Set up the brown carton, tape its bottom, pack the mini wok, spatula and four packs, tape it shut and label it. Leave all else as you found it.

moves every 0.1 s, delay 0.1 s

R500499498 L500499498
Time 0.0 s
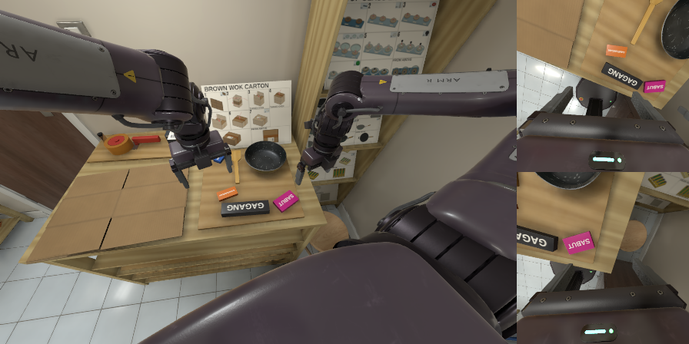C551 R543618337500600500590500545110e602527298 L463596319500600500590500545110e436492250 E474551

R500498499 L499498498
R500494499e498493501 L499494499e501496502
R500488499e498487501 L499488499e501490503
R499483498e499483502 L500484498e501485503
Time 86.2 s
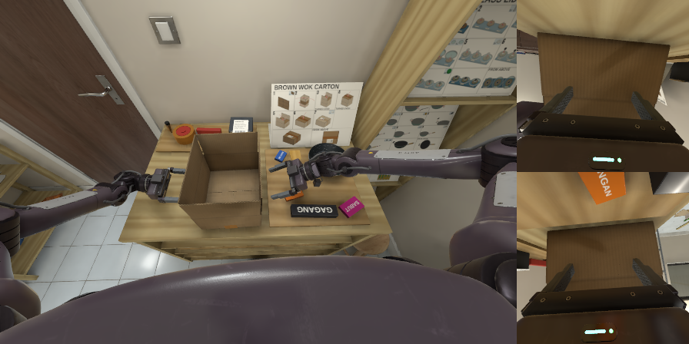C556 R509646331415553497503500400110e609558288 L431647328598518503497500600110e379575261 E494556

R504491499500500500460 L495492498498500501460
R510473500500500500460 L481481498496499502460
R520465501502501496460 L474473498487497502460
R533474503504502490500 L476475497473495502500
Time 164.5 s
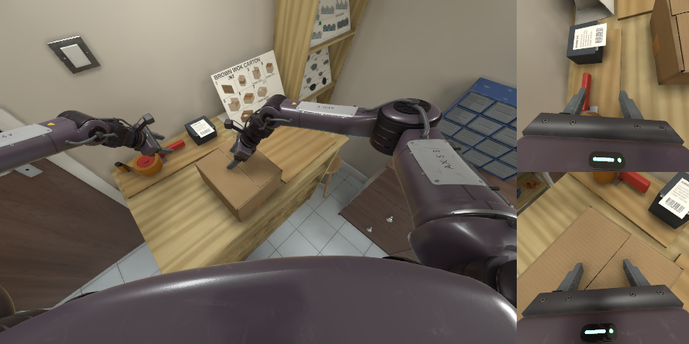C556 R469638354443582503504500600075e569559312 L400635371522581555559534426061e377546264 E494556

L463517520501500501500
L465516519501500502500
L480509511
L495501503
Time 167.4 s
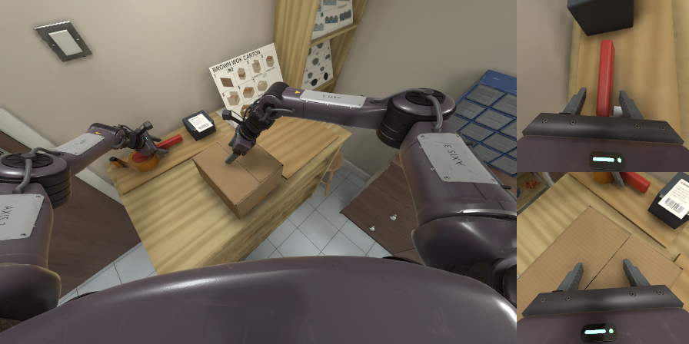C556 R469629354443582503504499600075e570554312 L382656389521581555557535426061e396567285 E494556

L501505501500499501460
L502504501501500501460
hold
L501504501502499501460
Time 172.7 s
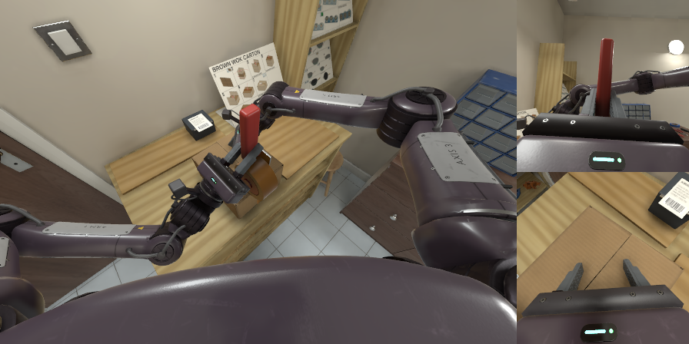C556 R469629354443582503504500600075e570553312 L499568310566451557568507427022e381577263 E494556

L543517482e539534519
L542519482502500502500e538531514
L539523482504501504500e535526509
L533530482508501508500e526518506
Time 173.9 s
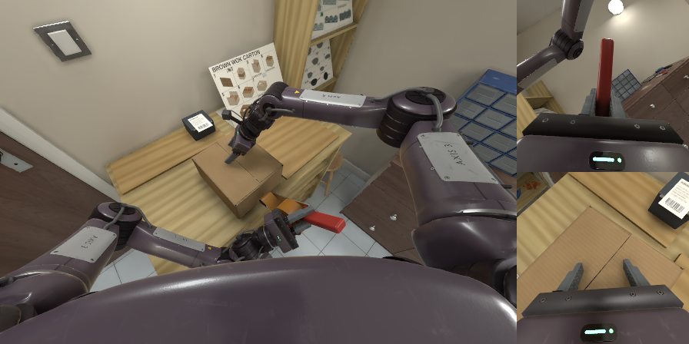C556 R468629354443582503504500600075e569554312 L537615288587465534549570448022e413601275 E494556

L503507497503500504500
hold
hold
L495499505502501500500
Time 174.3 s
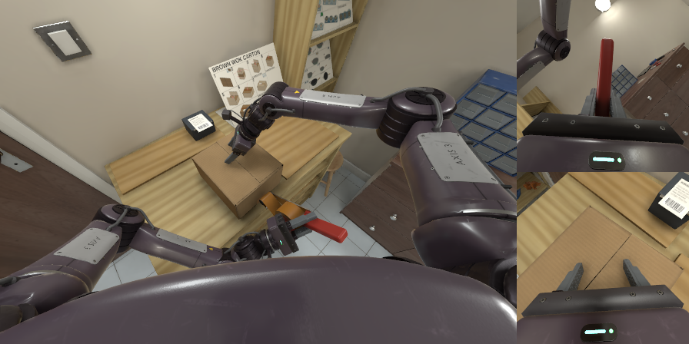C556 R468629354443582503504500600075e569554312 L539619287589468532544576452022e414602274 E494556

L490499510503501500500
L490497510
L493494506
L494487506500499500500
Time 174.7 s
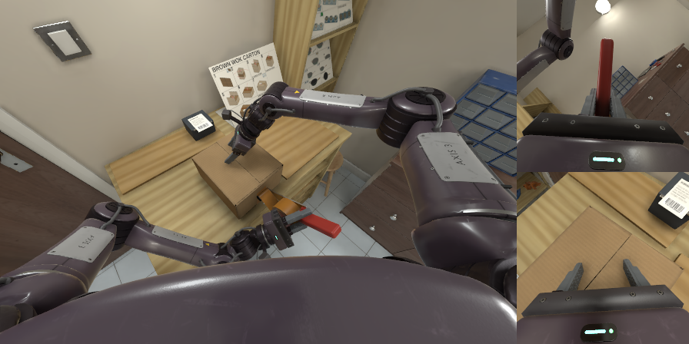C556 R468629354443582503504500600075e569554312 L536618290589467530544576452022e412600275 E494556

L495482507500499499500
L495479506499500499500
L495478505499500499500
L495478504499500498500
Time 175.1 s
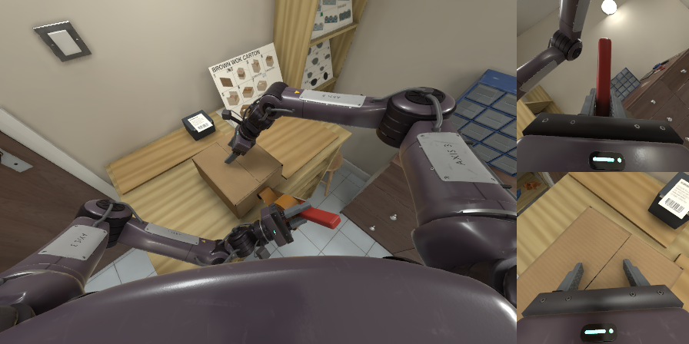C556 R468629354443582503504500600075e569554312 L534611292588466532547572449023e409598276 E494556

L495479505499499498500e494490505
L496479505499499499500e495490506
L496478504499500499500e494490505
L495478505499500498500e493491503
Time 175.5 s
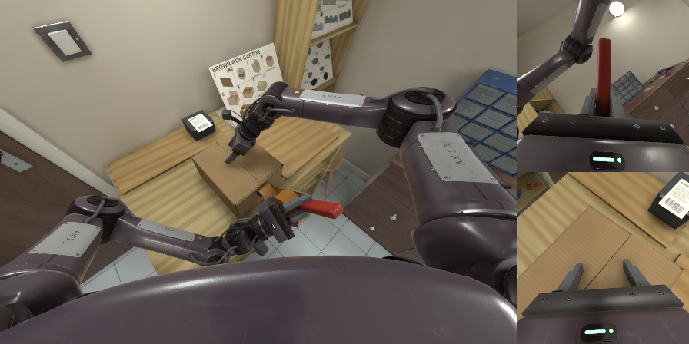C556 R468629354443582503504500600075e569554312 L532602293587463534550567446023e406594277 E494556

L494478505498500497500e493491502
L491472509495500495500e492491501
L488467513492499492500e490492499
L482472518490500490500e489493497
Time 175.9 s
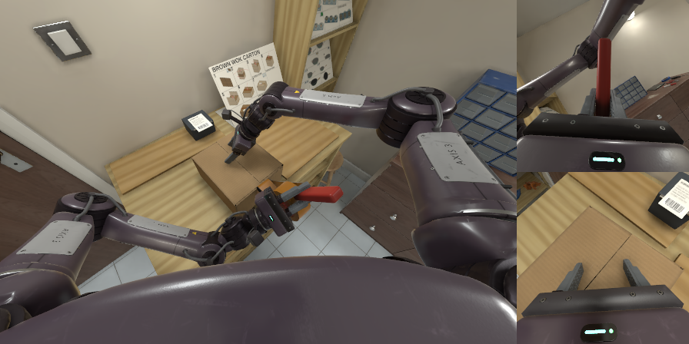C556 R468629354443582503504500600075e569554312 L529591297583459537555559441022e403591277 E494556

L479481521490500490500e488494495
L485493516493500493500
L491501509495500495500
L489499511496500495500
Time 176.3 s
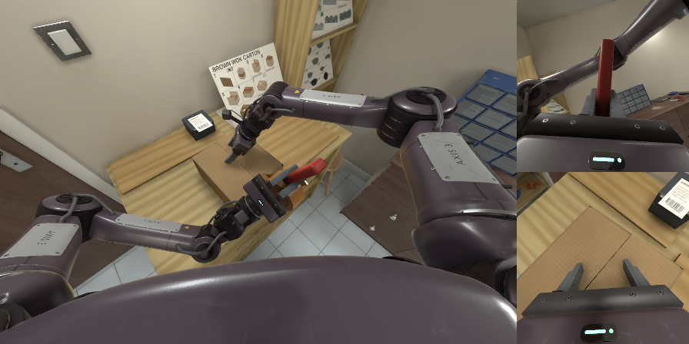C556 R469629354443582503504500600075e570554312 L522585304578454543561543434022e399589275 E494556

L484496518494500495500
L481495521492500494500
L480495520492500493500
L480495520492500493500e493496496
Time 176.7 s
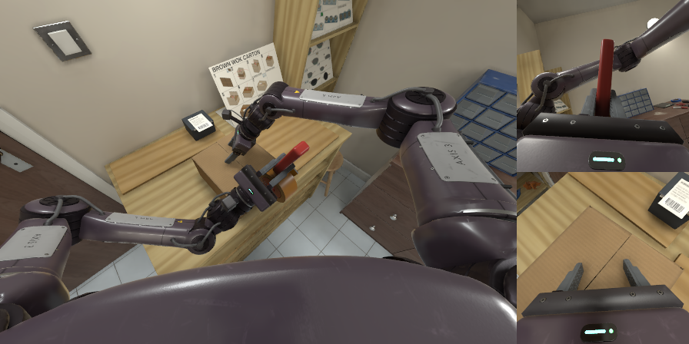C556 R468629354443582503504500600075e569554312 L515582312575452546564534431022e395587273 E494556

L481495521492499494500e493495497
L481496521493499494500e494497495
L480496521493500493500e494497494
L480497521493500494500e494497495
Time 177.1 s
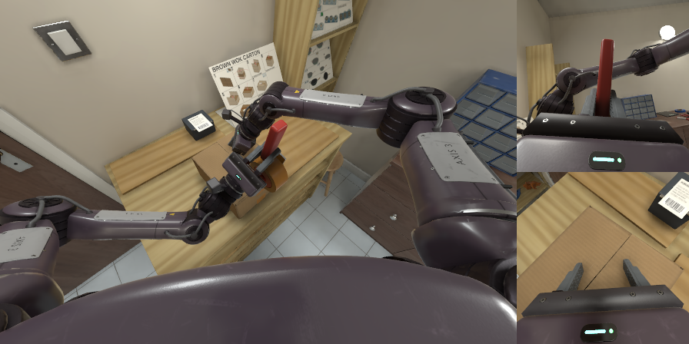C556 R468629354443582503504500600075e570554312 L507579321571450551566521428022e391585271 E494556

L481498520494500495500e494497496
L488499512496500496500e498499498
L496501504
hold
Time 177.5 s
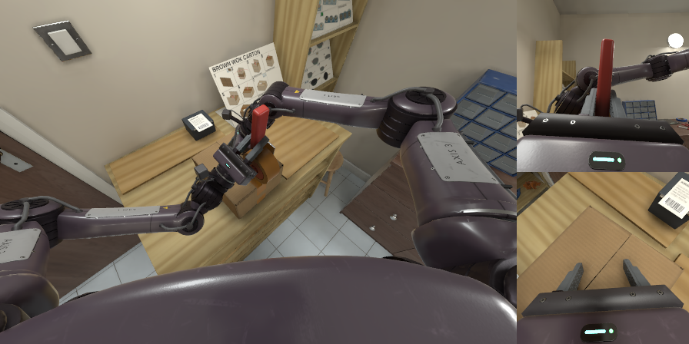C556 R469629354443582503504500600075e570554312 L500578328568449554567513427022e389583270 E494556

hold
R503494499
R506483500500498498500
R520483507500492500500
R537494512500486502500 L499501500498500499500
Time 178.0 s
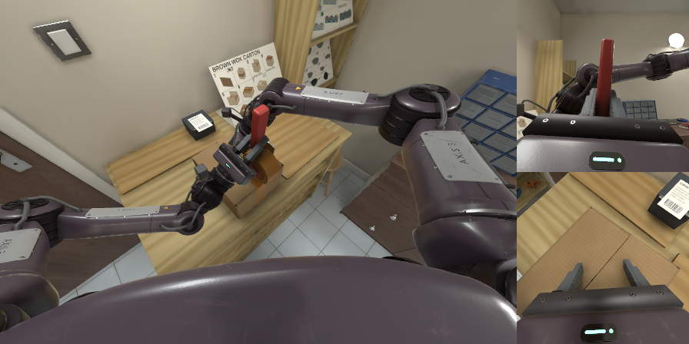C556 R470625354444583502503500600075e570551312 L500577328568450554567513427022e389582269 E494556

R545499515500483503500 L492500509496500497500
R543501514500484502500 L483499519493500495500
R525512508500491501500 L477498524492499494500
R507521501500497500500 L475499525493499493500
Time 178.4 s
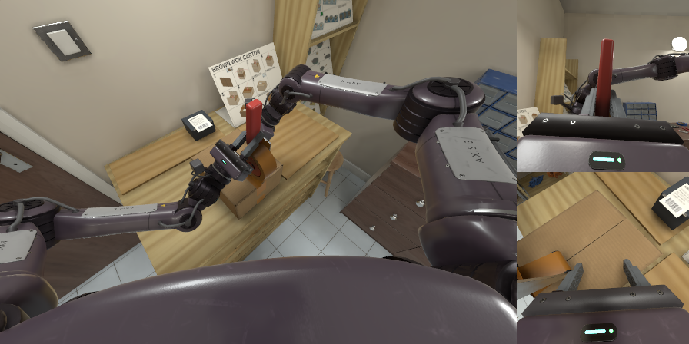C556 R487624360442581489480499598075e574548310 L496577332566450556567506426022e387582268 E494556

R499516498 L475499524493500493500
L476500524492500493500e497496499
L476501526492500493500e498496500
L476502526493500494500e498498499
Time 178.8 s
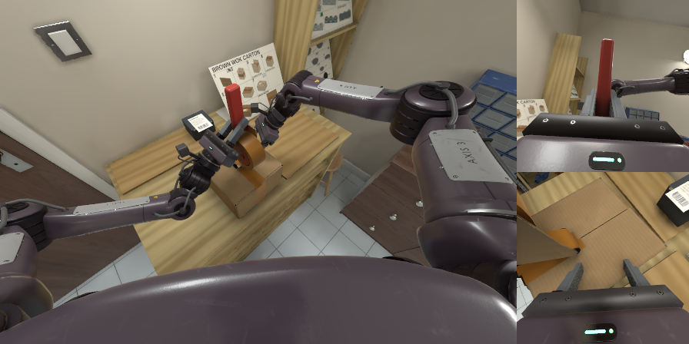C556 R489629362442581487477500597075e574551311 L486576344560449562568491427022e385580267 E494556

L476502525493499494500e498499499
L476503525493499494500
L476504525493500494500
L477504525493500494500
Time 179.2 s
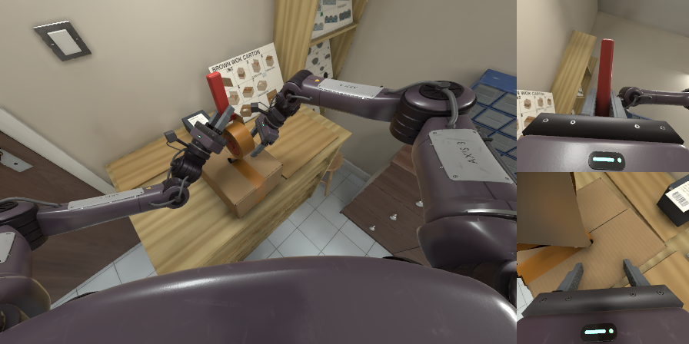C556 R489629361442581487477500597075e574550311 L475575355555451567566477429022e384579266 E494556

L477505525493500495500
L477506525494500495500
L476506525494500494500
L477507525493500494500e503500504
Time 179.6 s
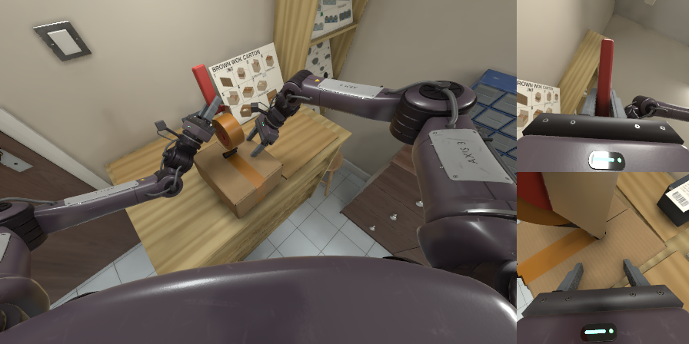C556 R489629361442581487477500597075e574550311 L465576366551453572563463431022e383579266 E494556

L477508525493499495500e504499506
L477508524494499495500
L477509524494500495500
L478510524494500495500
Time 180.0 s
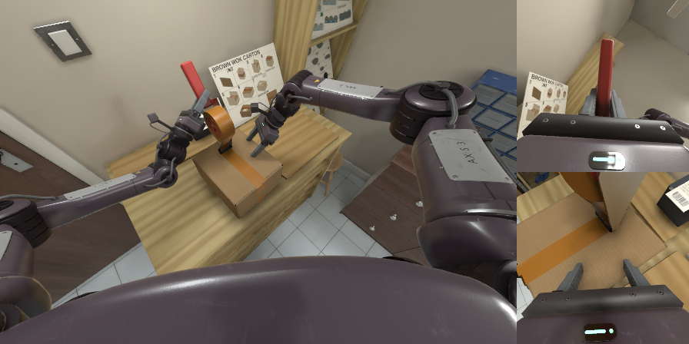C556 R489629361442581487477500597075e574550311 L454579377546456577558449437022e384579267 E494556

L478510524494500496500
L478511524494500496500
L477512524494500495500
L478512523494499495500e509502510
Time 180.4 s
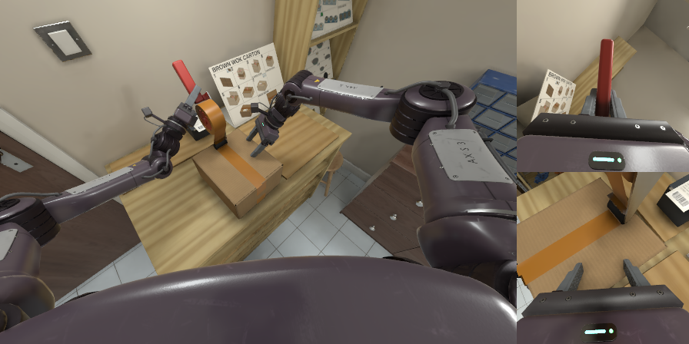C556 R489629361442581487477500597075e574550311 L444582388542460582552437443022e386580268 E494556

L478513523495499496500
L479512523495500496500
L482511520494500495500
L485508516493500495500
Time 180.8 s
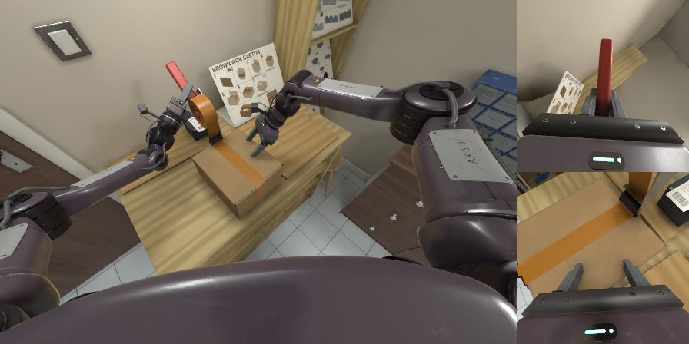C556 R489629361442581487477500597075e574550311 L434587399538465586545426450022e390581272 E494556

L487506514494500494500
L488506513494500494500
L492511509494500495500
L495512505495500495500
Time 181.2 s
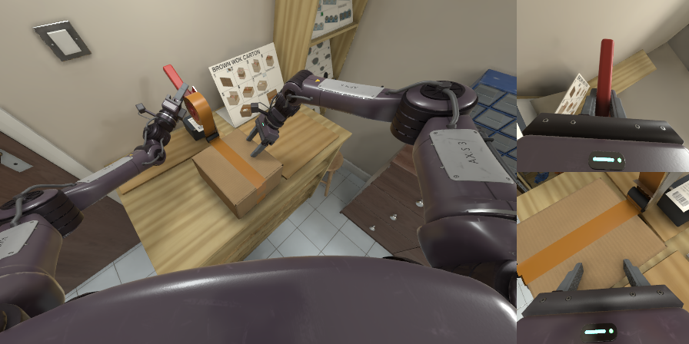C556 R489629361442581487477500597075e574550311 L428592405536471589539419457022e393583274 E494556

L501510499496500496500
L505507495497499497500
L504510496498499498500
L501515499498501498500
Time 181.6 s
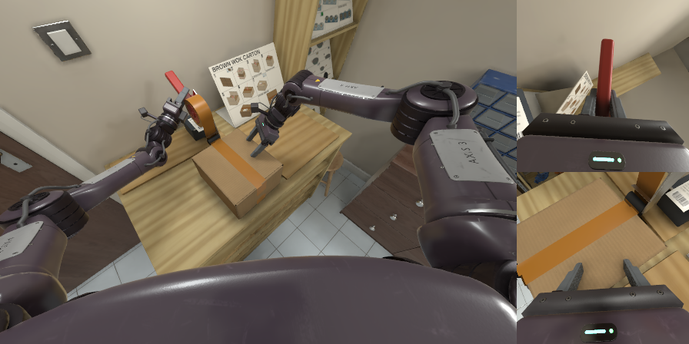C556 R489629361442581487477500597075e574550311 L428596406534474590535415462022e393584273 E494556

R499506499 L503518500
L502517500497500497500
L501517500e512506506
L501517500
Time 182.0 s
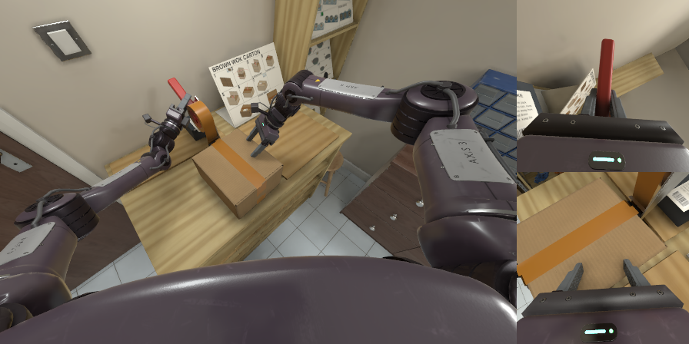C556 R489629361443581487477500597075e574550311 L427604406533474591535414463022e397588274 E494556

L501516500498501498500
L500516500
L499512503
L497505504500500500500
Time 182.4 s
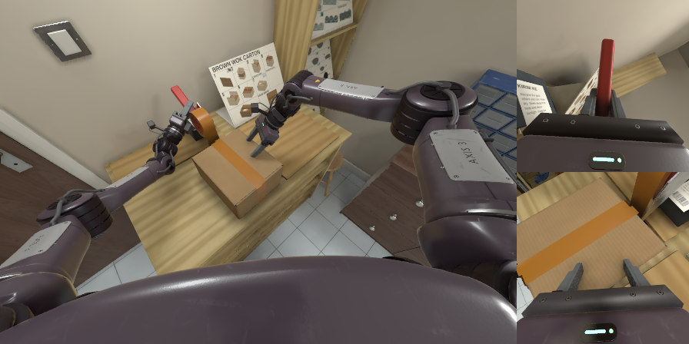C556 R489629361442581487477500597075e574550311 L427611406534475591533413464022e402591276 E494556

L497492503504500504500
L498482501507500506500
L500485500505499504500
hold
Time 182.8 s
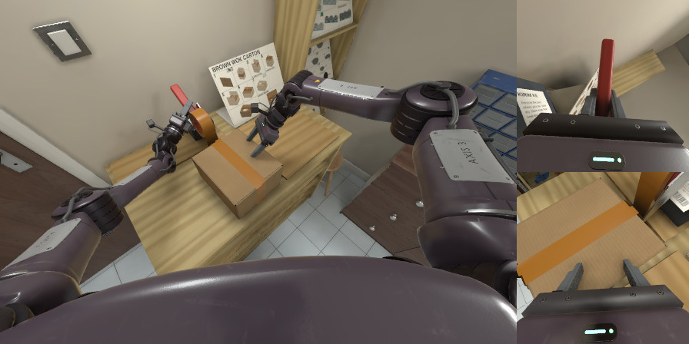C556 R489629361442581487477500597075e574550311 L426609408535471589538418458022e406592278 E494556

L501498499499500499500
hold
hold
L489482492
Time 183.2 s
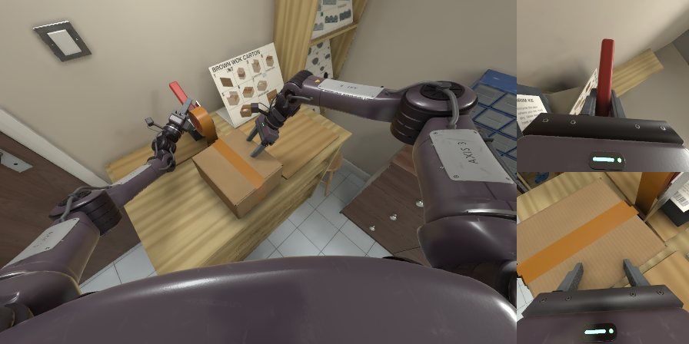C556 R489629361442581487477500597075e574550311 L426608408535471589539419457022e405591278 E494556

L479464485500501500500
L474457482e458471482
R499506499500500499500 L475460482499501501500
L475464482499502505500
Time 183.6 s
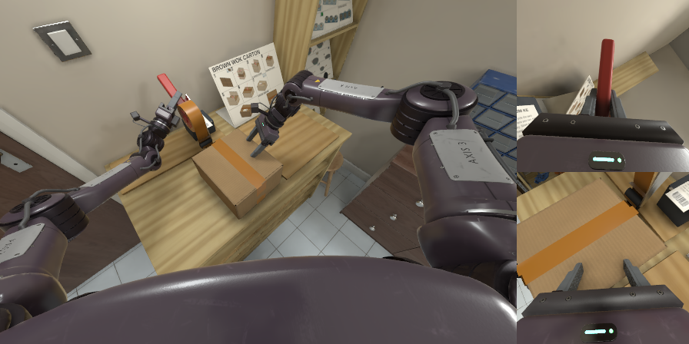C556 R489629361442581487477500597075e574550311 L419596403536471589540419457022e391583272 E494556

L476473482498504511500
L481494486497506518500
L487516491496507525500
L491527494495507527500
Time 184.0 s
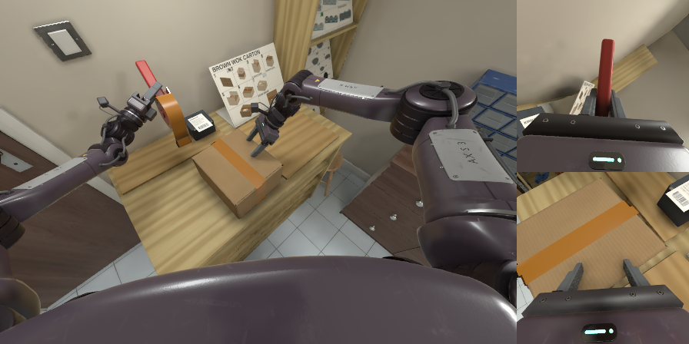C556 R489629361443581487477500597075e574550311 L409586395545480587551426457022e379571263 E494556

L491528494495508528500
L491528493495508528500e499479507
L489528493494507528500e500477508
L489528493494507528500e502479509
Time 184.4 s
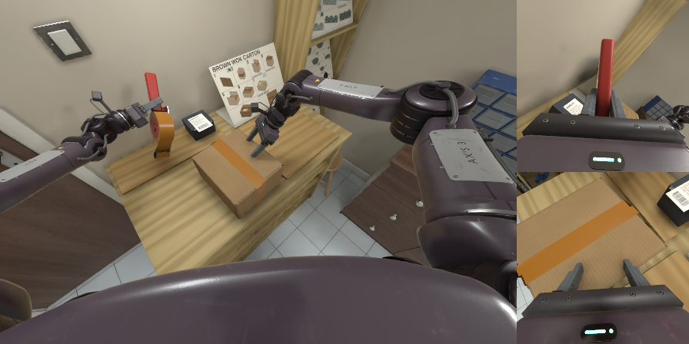C556 R489629361443581487477500597075e574550311 L404599392558509581573451453022e377563263 E494556

L489528492494508528500e504479511
L490529492494508528500e506479513
L488528493495507528500
L487528493495507529500e507484512
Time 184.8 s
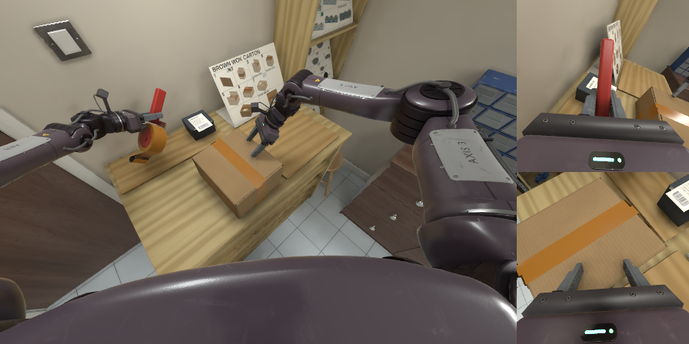C556 R489628361443581487477500597075e574550311 L399612389557540572582482445022e378553267 E494556

L486527493494507529500e507490512
Re494503501 L486527492494508529500e509494512
Re494503501 L486528492495508528500e510497513
Re494503501 L486530495495507527500e512503515
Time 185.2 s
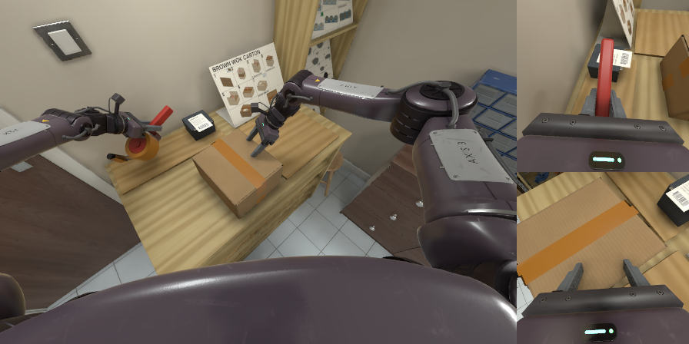C556 R489629361443581487477500597075e574550311 L392626386541567563575515436022e380549271 E494556

L486535497495506525500e515510518
Re494504501 L487541503496503517500e519521522
L489543509498501508500e525531524
L494536506e522528518
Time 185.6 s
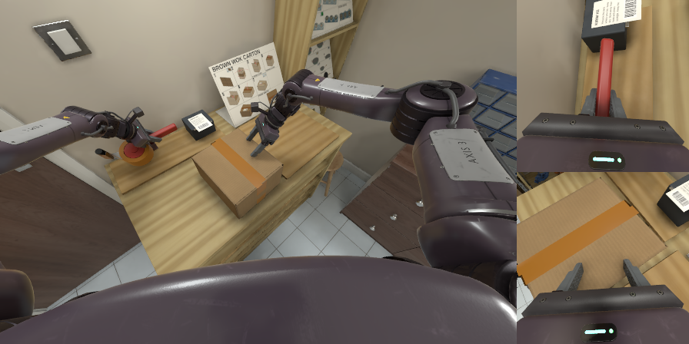C556 R489628361443581487477500597075e574550311 L385641385520581556560534428022e386553277 E494556

L499526501500499501539e515520510
L501514499500499501500
L501507499
L501507498
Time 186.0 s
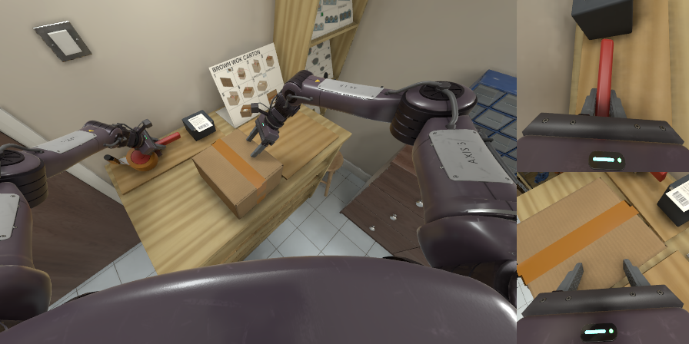C556 R489629361443581487477500597075e574551311 L383653388519581556559536428022e392562282 E494556

L501506498
L501505499
R499504499 L500501498
R499492499 L497488490
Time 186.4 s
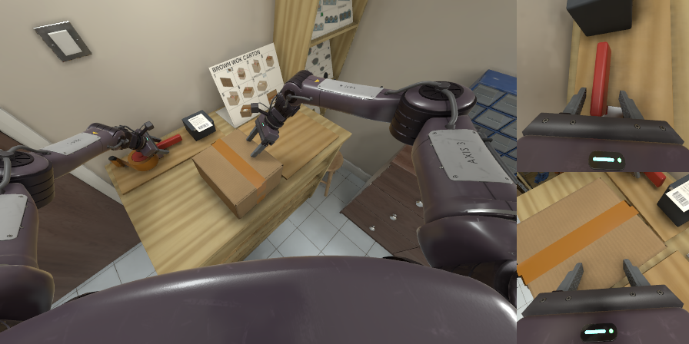C556 R489629361443581487477500597075e574551311 L383656387519581555559536428061e393564283 E494556

R499477499 L494474480
R500465498 L493466474
R501466496e499483499 L497465475501500501494
R501479497e496488500 L513472490505500504500
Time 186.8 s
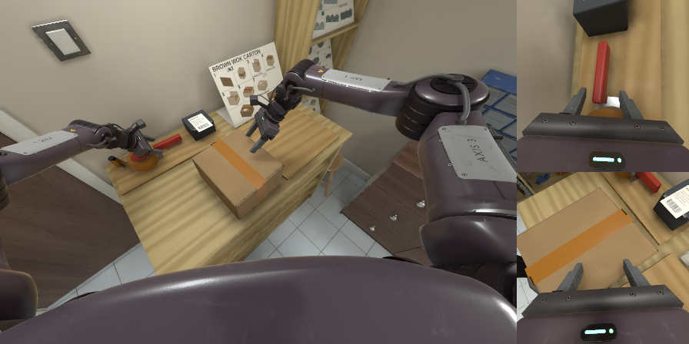C556 R489621360443581487477500597075e576546309 L381647379518581555559536428061e383555272 E494556

L531479507509501507500
L539483514511501508500e501493502
L539483515512501508500
L539485513512501508500
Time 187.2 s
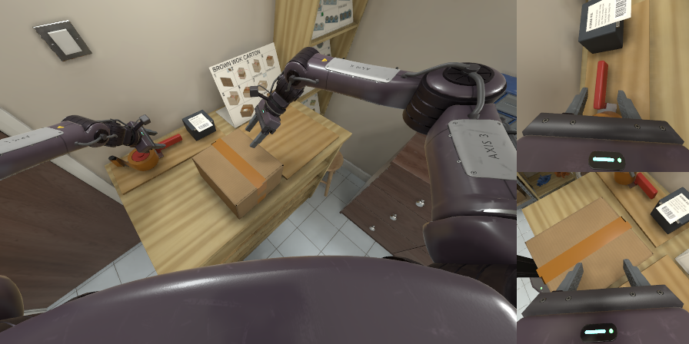C556 R489616361443581487477500597075e576543310 L392637381512575565555550433055e379549268 E494556

L540487512511501508500
L541493512510500507500
L542497513509500506500e517505523
L542499513509501506500e520504524
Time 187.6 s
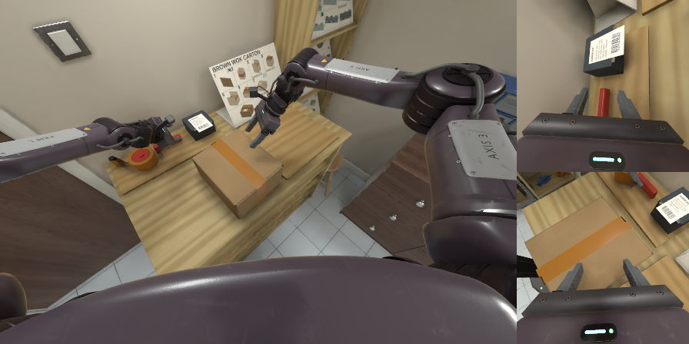C556 R489616361443581487477500597075e576543310 L411632388503563577547568443055e384550274 E494556

L542498513509501506500
L542499512509501506500
L538499511508500506500
L523499506505500504500
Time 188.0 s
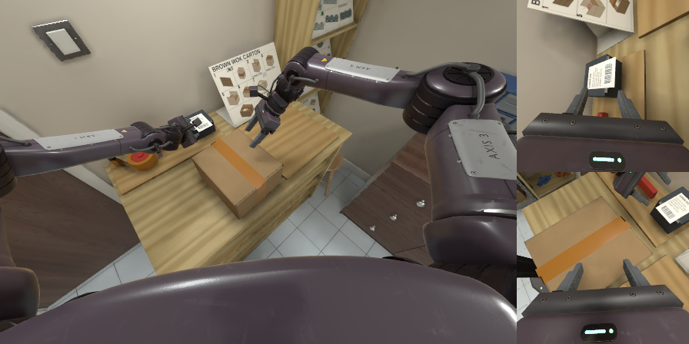C556 R489615361443581487477500597075e576543309 L427632393499554584540578451055e390552281 E494556

L508499501
hold
hold
hold
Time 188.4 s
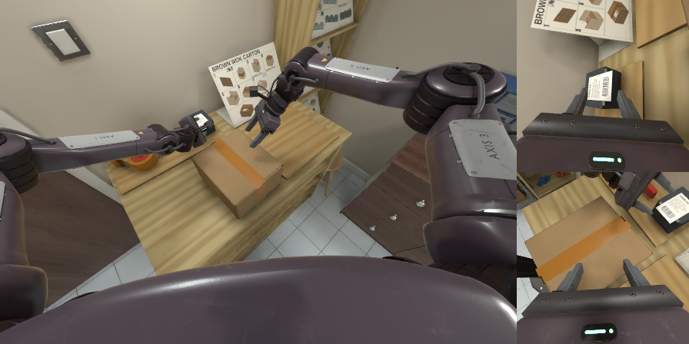C556 R489615361443581487477500597075e576543309 L433631395498550587537581454055e393553284 E494556

L500499499
hold
L500499498
hold
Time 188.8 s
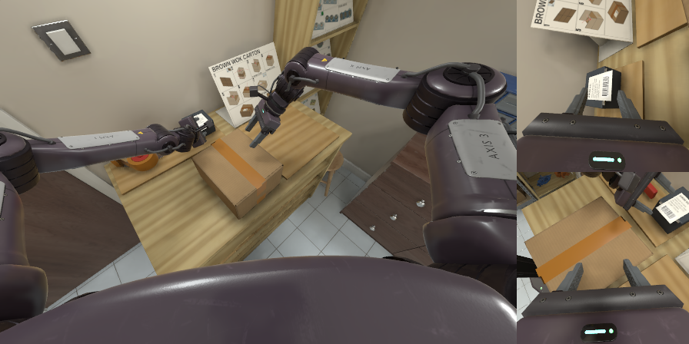C556 R489615361443581487477500597075e576543309 L433632395498550587537581454055e393553284 E494556

hold
hold
R501498498 Le505500504
R501495498 L500500499
R501491499e496492501 Le507497504
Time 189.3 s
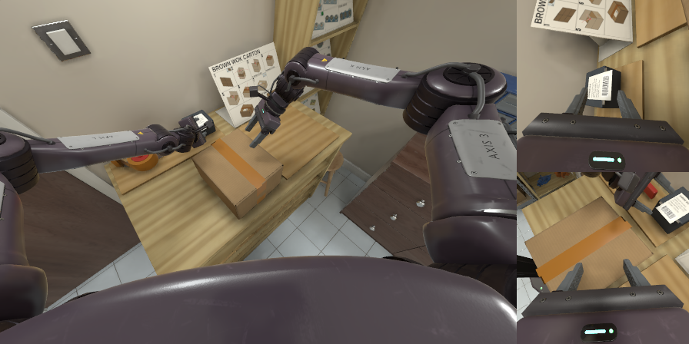C556 R489615360443581487477500597075e576543309 L433632395498550587537581454055e393553284 E494556

R500486499e495487502 Le508495505
R500483498e495484502 Le509494506
R501484498e496484501 Le509495505
R501483499e496484501 Le509495505
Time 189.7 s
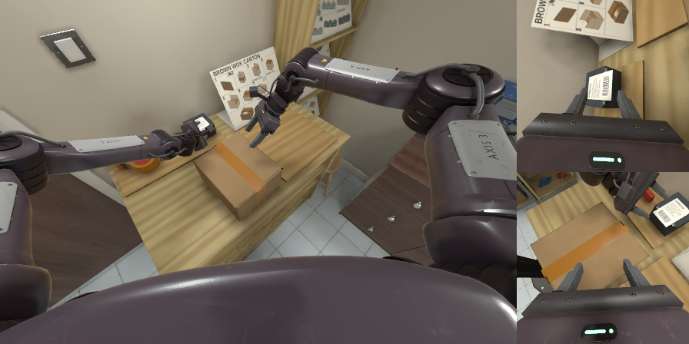C556 R489616360443581487477500597075e576544309 L433638395498550587537581454055e395556285 E494556

R500482499e496484501 Le509495505
R500484498e496486501 L501498499e508495504
R501488498e496490502 L500499498e507497503
R501492499e496493502 Le506498502
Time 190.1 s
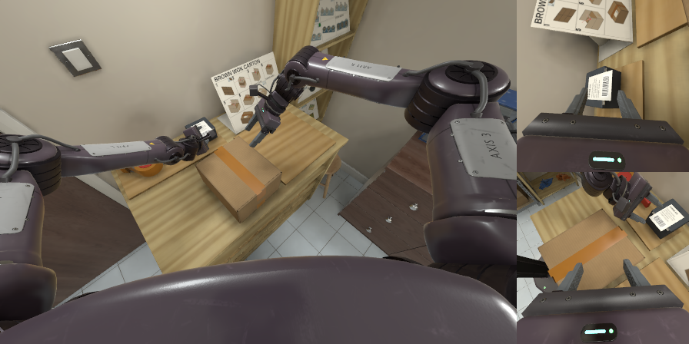C556 R489615360443581487477500597075e576542309 L433644395498550587537581454055e397559286 E494556

hold
R500499498
hold
hold
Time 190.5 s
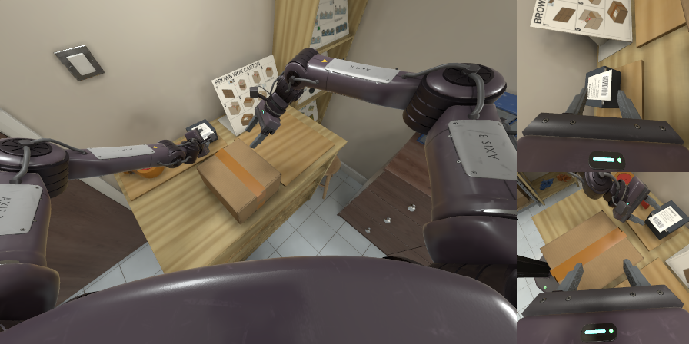C556 R489616360443581487477500597075e576543309 L433647395498550587537581454055e398561287 E494556

hold
L501502507e507510502
L501506515e513519505
L500509517
L500508516
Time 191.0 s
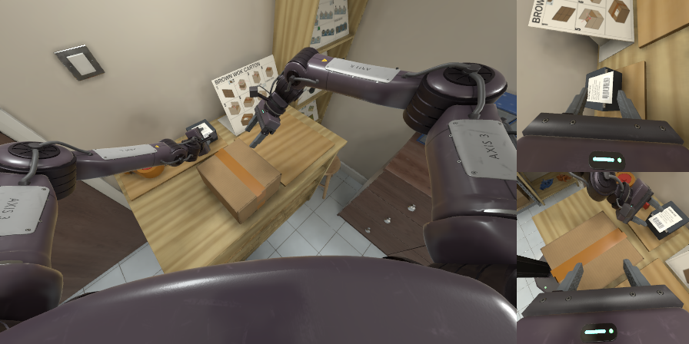C556 R489615360443581487477500597075e576543309 L433648399498550587537581454055e400565287 E494556

L501507516
L501507514
L500504507
hold
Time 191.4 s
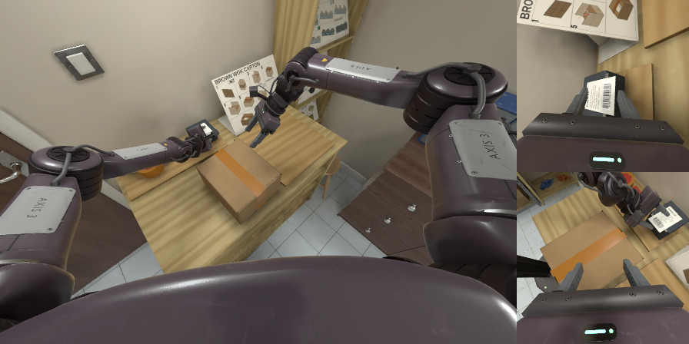C556 R489615360443581487477500597075e576543309 L433652406498550587537581454055e408570290 E494556

L500498499
L500498499501499500460
L501499498500499500460
L501499498500500500460
